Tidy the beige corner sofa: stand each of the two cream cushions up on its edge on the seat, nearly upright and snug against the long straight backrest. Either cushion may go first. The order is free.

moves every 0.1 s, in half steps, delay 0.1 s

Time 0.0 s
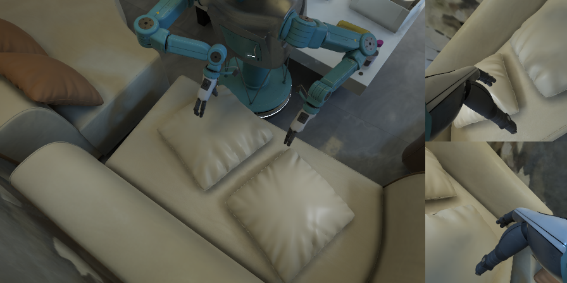C565 R480765415500600500442500418096t515488623i521606624m504606625e427709463 L571793393500600500558500582096t515512623i521394624m504394625e637742463

hold
R494504504498496500500 L504504496498500502500
R483510509492488499500 L511508491492500505500
R471516516488480497500 L521512486489502509500
R464520521486474497500 L526514480485502511500
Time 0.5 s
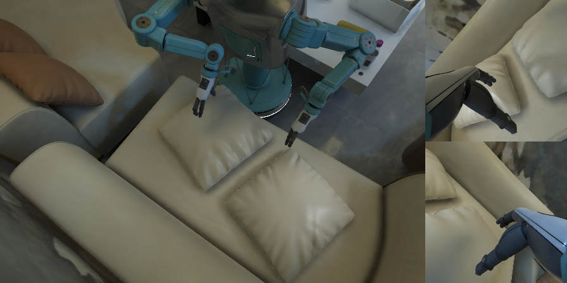C565 R477767416501600496447497415096t515488623i521606624m504606625e424709465 L573794392497600497558504582096t515512623i521394624m504394625e637742465

R462522523484470497500 L530518477485502511500
R460524525482470496500 L530520477483502513500
R460524525482470496500 L530520477483500513500
R460524525482470496500 L530520477483500513500
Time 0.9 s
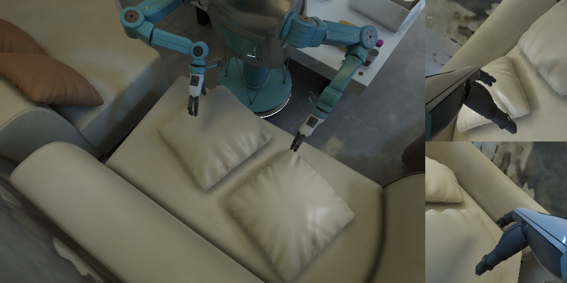C565 R469771421505599484467486407096t515488623i521606624m504606625e410712478 L579798386488598485558519579096t515512623i521394624m504394625e637739470

R462522523484474497500 L526518480485502511500
R470520521486476495500e463534587 L525516482487502509500
R475518516488476495500e475584603 L523514482487500509500
R473518516488478497500e490620621 L524514480487500509500
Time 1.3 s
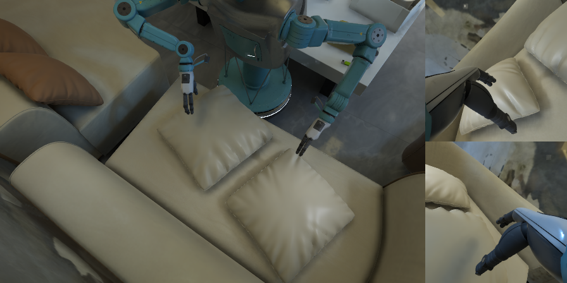C565 R463775425512596474486476404096t515488623i521606624m504606625e400718497 L584802382479595475556532576096t515512623i521394624m504394625e641731466

R463522519486480497500e504602622 L524516480487500509500
R462526521484480497500e507560612 L524516480487500509500e501476440
R464528527480476498500e509530602 L526516478485502511500e497504464
R464532529478474498500e508514592 L528518474483502513500e493518470
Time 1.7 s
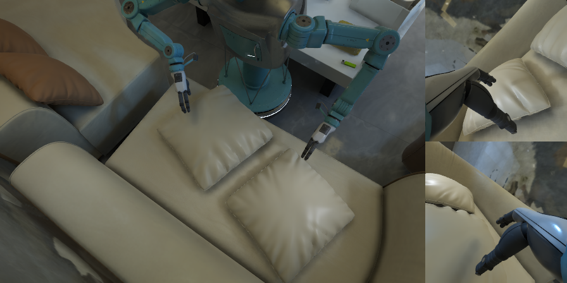C565 R456780429519592466501466406096t515488623i521606624m504606625e399737522 L589805377473590466554544572096t515512623i521394624m504394625e644718448

R466536531478474496500e509506580 L530520473483502513500e492528477
R469540533476474496500e512504565 L532520473483502511500e490534481
R473542538474476496500e509502533 L534520471483502511500e488536477
R477548540472478496500e518514545 L534520471485502513500e486540473
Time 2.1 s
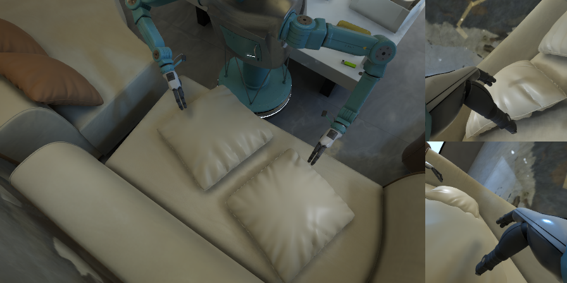C565 R449788436528585455518450415096t515488623i521606624m504606625e401739539 L595809371463582455550558565096t515512623i521394624m504394625e642724443

R484554544469482495500e523524538 L534520469485502513500
R488558549469486495500e522528526 L536520469483502511500
R496564550467490495500e526538518 L537522467483504511500
R502568552465492493500 L537522467483504511500
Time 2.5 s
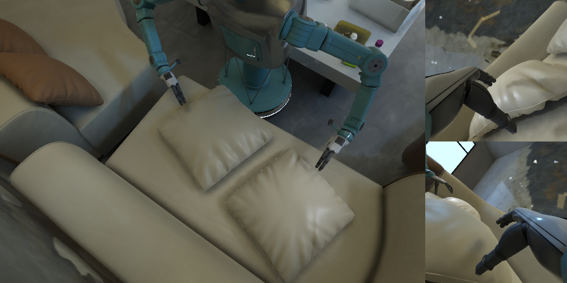C565 R445800446536573442526432432096t515488623i521606624m504606625e406743547 L603813364455572447545570556096t515512623i521394624m504394625e638734437

R507570556465494493500 L537520467483502511500
R506568552467496495500 L535520467485502511500
R506556544474496496500 L530518471489502509500
R505540532482496496500 L520514478493502507500
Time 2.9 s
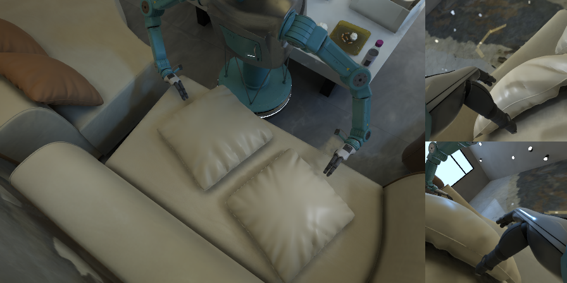C565 R447814456542554427525416452096t515488623i521606624m504606625e413755548 L610817357447560441540580545096t515512623i521394624m504394625e628751433

R503520516490498497500 L509506489496500502500
R502506504
R500500500
hold
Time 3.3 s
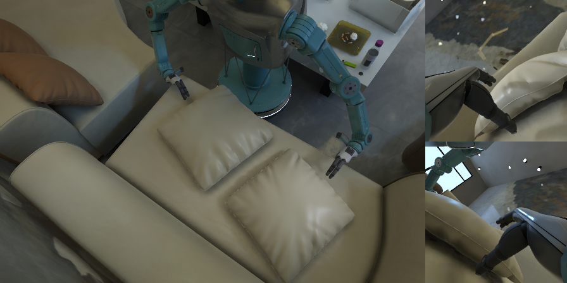C565 R447817460544548424524412458096t515488623i521606624m504606625e417760547 L611818355445558440539582543096t515512623i521394624m504394625e620759428

hold
hold
L502500500
L504500500
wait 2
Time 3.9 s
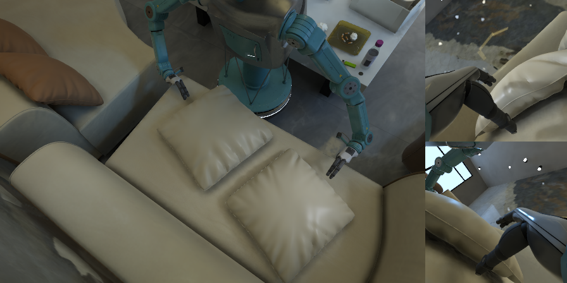C565 R447817459544549424524413458096t515488623i521606624m504606625e417760547 L612818355446558439539582543096t515512623i521394624m504394625e620759428

R511500485 L483502487
R523502468 L466502475
R536502451 L451502464
R541502444 L442502459
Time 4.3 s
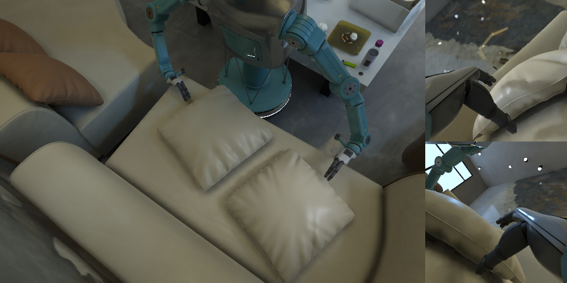C565 R450817456544549424524413458096t515488623i521606624m504606625e418761545 L608818352445558439539582543096t515512623i521394624m504394625e620759427

R538500449 L446502460
R531500459 L459500471
R516500479500500502500 L477500484
R505500494
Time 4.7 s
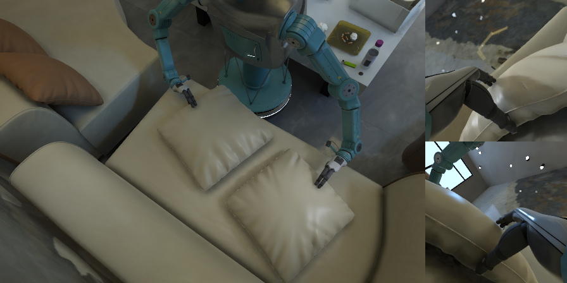C565 R458818445544548424524413458096t515488623i521606624m504606625e421766539 L597818344445558439539582543096t515512623i521394624m504394625e618759425

hold
hold
Rt500502501i500498501m500497500 L500500500t500497501i500503501m500503500
Rt500505501i500495501m500495500 Lt500495501i500505501m500505500
Rt500504501m500495500 Lm500505500
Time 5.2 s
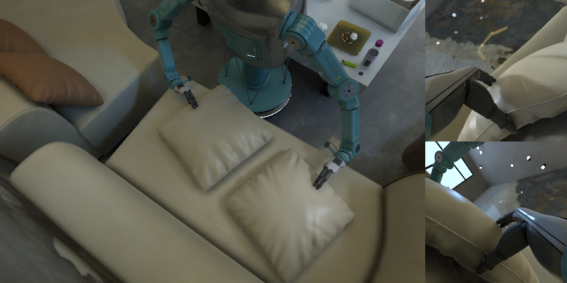C565 R458818445543549424525413458096t515489623i521605625m504605625e421766539 L596818344445558439539582543096t515511623i521395625m504395625e618759425

Rt500506501i500493501m500495500 Lt500495501i500507501m500505500
Rt500506500i500493500m500495500 Lt500493500i500507500m500505500
Rm500495500 Li500507500m500505500
Rt500504500i500494500m500495500 Lt500494500i500507500m500505500
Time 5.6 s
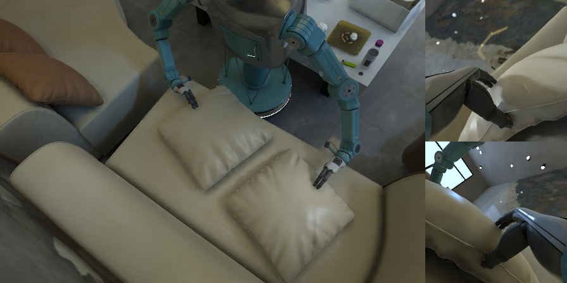C565 R458817445543549424525413458087t515496624i521598625m504599625e421766539 L596818344445558439539582543089t515504624i521401625m504401625e618759425

Rt500506500i500492501m500495500 Lt500493500i500509501m500506500
Rt500507500i500492501m500495500 L500502500500500500500t500492500i500509501
Rm500495500 Lt500492500i500504501m500506500
Rt500507500i500498500m500495500 Lt500498501
Rt500507500m500495500
Rt500502500m500495500 Li500503501m500506501
Rt500509501i500493501m500497500 Lt500499500
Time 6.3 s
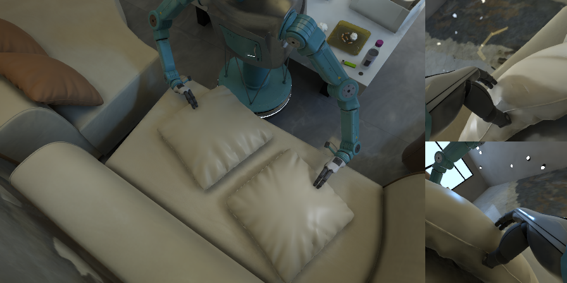C565 R458818445543549424525413458079t516502624i521595625m504596625e421766539 L596818344445557439538582543082t515501624i521404625m504405625e617759425

Rt500522500i500485501m500492500 Lt500498500m500501500
Rt501534497i499477500m500488500 Lt501486501i500510501m500505500
Rt502533495i499477499m500487499 Lt501473500i500518501m500509499
Rt502530494i500477498m500486499 Lt502465498i499524500m500513499
Rt502527492i500477496m500485498 Lt502469496i499523499m500512499
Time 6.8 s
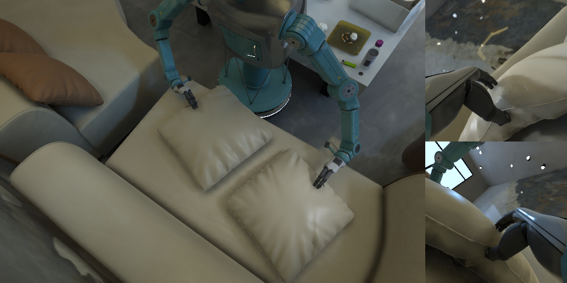C565 R458818445543549424525413458051t516520624i520584626m504588625e421766539 L596818344445557439538582543072t515494625i521407626m504408625e617759425

Rt502525492i500478495m500485498 Lt502473494i500523497m500513499
Rt501523492i500478495m500489499 Lt502473492i500525496m500515498
Rt501522492i500479495m500492499 Lt502474492i500524495m500515498
Rt501523491i500479495m500494499 Lt503476492i500521495m500514498
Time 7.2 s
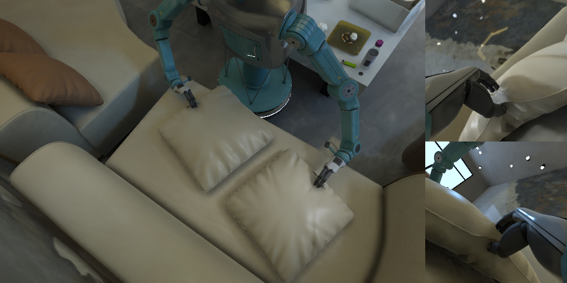C565 R458818445543549424524413458025t517532622i521573624m504570623e421766539 L597818344445557439538582543038t515475623i521424625m504421624e617759425

Rt502523491i499479495m500496499 Lt503477492i500519495m500513498
Rt502524491i499479495m500496500 Lt503477492i499517496m500512498
Ri499478494 Lt503476492i499516496m500512498
Rt502525490i500477494m500497500 Lt504475491i499516495m500512497
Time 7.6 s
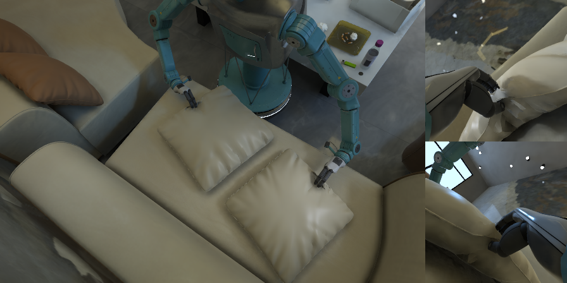C565 R458817445544548424524413458019t516534623i520571625m504564622e421766539 L597818344445557439538582543025t514470623i521433624m504428624e617759425

Rm500497500 Lt504475491i499517495m500512497
Rt502525489i500477493m500497499 L500500498t504474490i499517495m501513496
R503484494506502503500t502526489i500476493m500497499 L496486496502498498500
R507462487512504505500m500497499 L489466493504494498500t504473490i500517495m501512497
R510438481517504509500 L481444490506492498500m500511497
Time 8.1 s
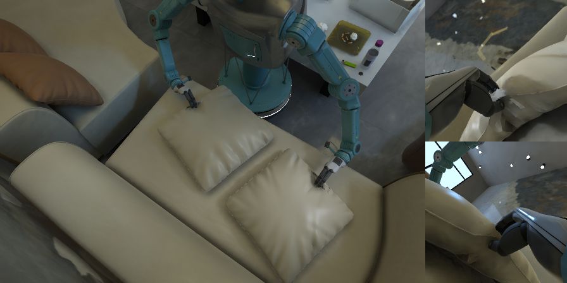C565 R458816444543550425524413457014t517535623i521569625m504560622e420766540 L596817344446558439539582543020t514469623i520436624m504433624e620758426

R514422477519506510500t502527488i499476492m500498500 L473428486506490496500t504472489i500517494
R518412470521508510500 L467418485508490495500t504472489i499517494m500509497
R523410466523508512500t502527488i499476492m500498500 L462416483508490495500i499517494m500509497e541426511
R527410460523506512500t503527488 L456414482508488495500t505472489e531442513
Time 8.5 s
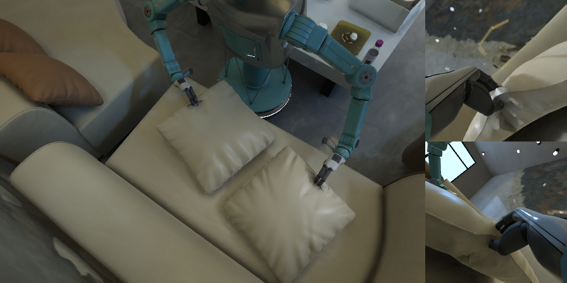C565 R461801439536562430527422444011t516536623i522567626m504557622e415758545 L592803341452562438538578549013t514467623i521439624m504438624e632743430

R528408455523506512500i498477492 L454412482506488498500i499517494m500508498
R524408450521510510500t503526488i498480492m500498499 L452412478506488498500t505473488i498518493
R520410446519512510500m500495498 L452412474506488496500t505474489m500505499
R509414441515516507500 L451412472508490495500i499518493
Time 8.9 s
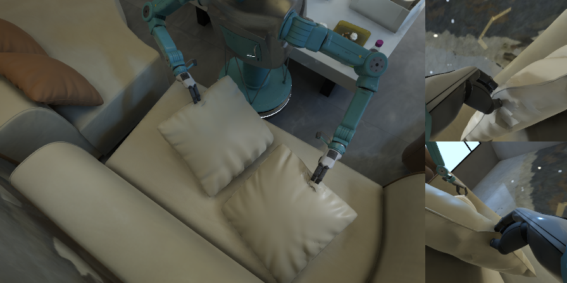C565 R466782430526576440529434430003t515541622i522559624m504559623e415760540 L582785337460567437535575556006t513463623i521441624m504444623e637735435

R499416436510520505500t504524489i498483494 L449416468508492497500t506474488i500517493m500506497
R490420433506522503500 L447420464506494499500t506473488i500516493m500508497
R486422431504524502500t504525488i497483493m500493497 L444424459506494499500
R482424429500528502500t504526488i497483493 L444426455508494501500i498515494m501508497
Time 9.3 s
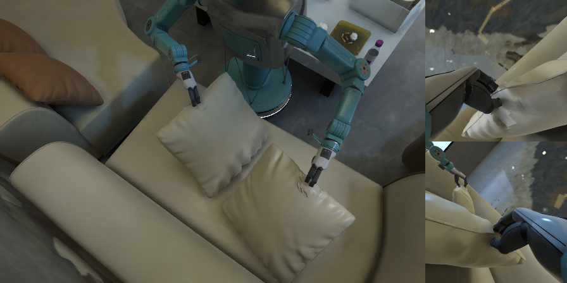C565 R466765416516582444522442421003t514541622i523558625m504560624e418765520 L571767330465571438533571562003t513462623i522445623m504443624e627755438

R478426430498528502500m501492497e530496399 L446428454508494501500t506472488
R479438440498524500500i499482492m501491496e527490415 L454438460506494501500m501509496
R484450453498520500500t507526488e521486434 L463452467t506472487i498516493m500510496
R488456459498518500500m500489495e497464444 L468460473502496500500t506472487
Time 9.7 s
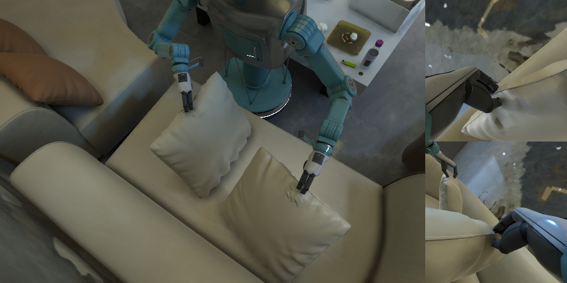C565 R462750402505582443507443418003t511542622i521558625m505561626e423764499 L560753320468574441530567568003t512462623i521445624m505442625e616760423

R490458459498516502500e442402451 L470462474502496500500i500517492
R483460459498516502500e414358459 L468464473502498502500m501511495
R475462462498518500500i498481492e439370465 L470468472502498502500
R477464460498520498500e477408464 L468470473500496502500i501518492
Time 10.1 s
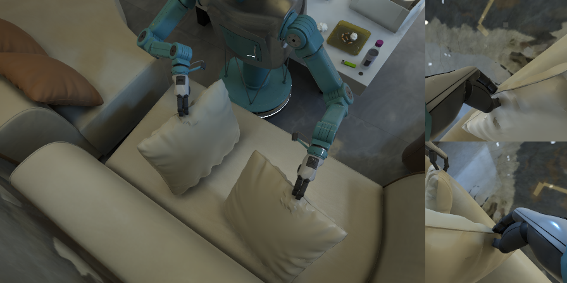C565 R459741392497582442498442418002t511542622i522558625m504561626e414746488 L553745314469575442529566570003t510462623i518445624m504442625e610757413

R472460448498524500500e496414456 L461466467500496504500
R465452437496530500500e508408449 L452462460500496504500t508471487
R456456429494532502500e516404450 L448464454498496504500
R448468430494534502500e524412454 L448470454498496504500
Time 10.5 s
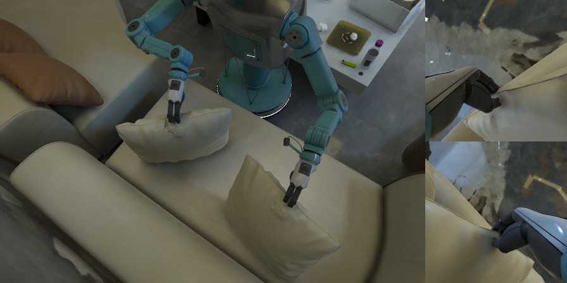C565 R452733381486581443482441421001t512543622i524559626m504561625e412726479 L544739306469575442526565571003t511462623i522446625m504441625e601754403

R442482435494536502500e531424459 L450476454496496504500m500512495
R439490439492536503500e537440461 L452478456494498504500
R437496441492532505500e543456462 L450482458495498506500
R439498441492530505500t506525488i496480491e549474462 L450484458495496506500t509471487i498517492m501513494
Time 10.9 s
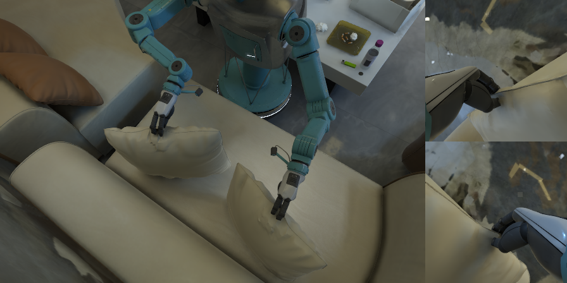C565 R439729366470578445464438431002t513543622i524559626m504561626e419710469 L533734296469574440523567571002t510461623i522447624m504441626e588751395

R443502445492526505500m500489495e553488459 L452484458495496506500
R449504446492520505500e553498463 L452486458494496504500
R455504448494510504500e549506468 L452486458494498504500m501513494
R462506451494504504500e550506472 L452484458493498507500i502519491
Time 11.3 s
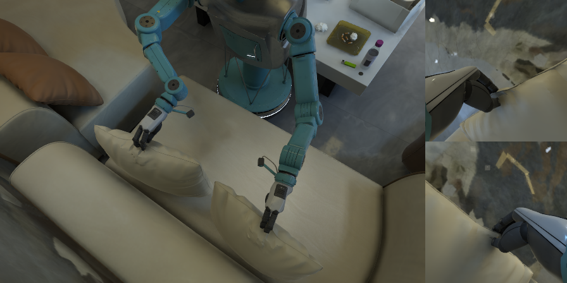C565 R426730353458574448453433442001t513543622i522559626m503560625e430706461 L523731286468571437519570569002t509461623i518446625m504442626e574747389

R468508459494500504500t506525488i497479490e544510474 L459486463
R477506464 L466490473496498504500
R486504479498500502500 L481490486
R496500494498500502500 L494492495
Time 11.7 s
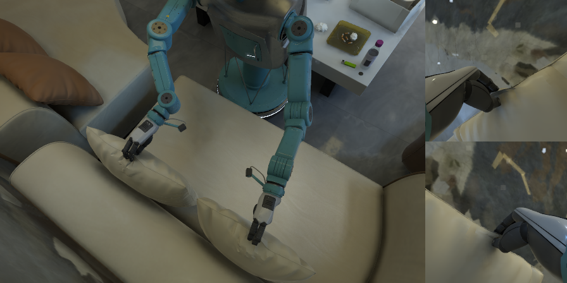C565 R419731344455572447454430445002t510543622i515559625m503560625e440708456 L514729278467568435516572568001t510461623i519446625m504443626e563740386

Lt508470486
hold
hold
hold
